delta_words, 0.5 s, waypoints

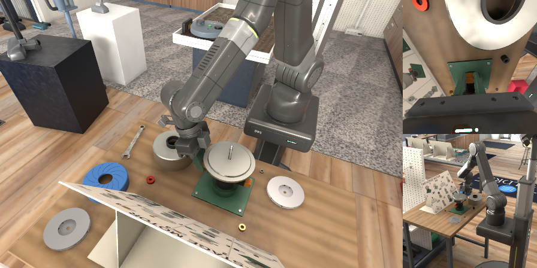R 22 539 435, 29 95 -14, 41 1 91, 17. Base. Camera 614, 3 69 72, 100 -4 0

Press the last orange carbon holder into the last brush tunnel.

R right 9 near 3 tipright 1 close 17 B500500501
